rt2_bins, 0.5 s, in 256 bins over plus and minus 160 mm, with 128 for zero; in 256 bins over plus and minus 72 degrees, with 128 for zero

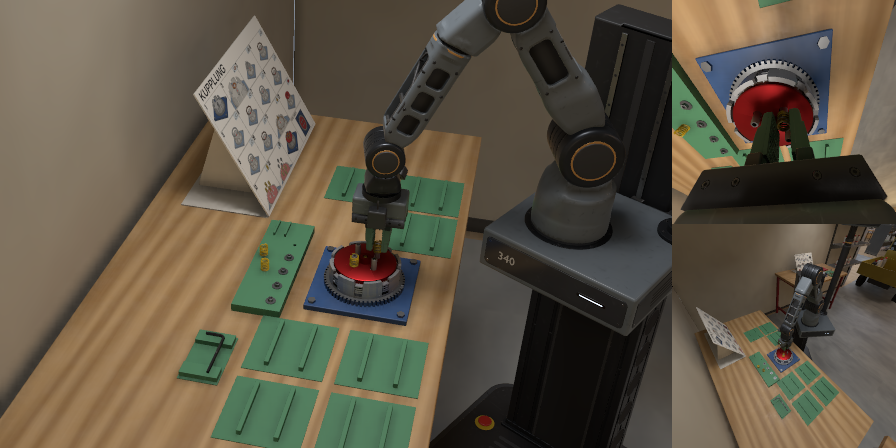R 297 -252 95, -1 0 -100, -50 86 1, 16. Base. Camera 1421 600 1088, -63 -54 -56, -67 74 4

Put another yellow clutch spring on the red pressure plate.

0 128 128 119 128 128 128 218 128 128 128
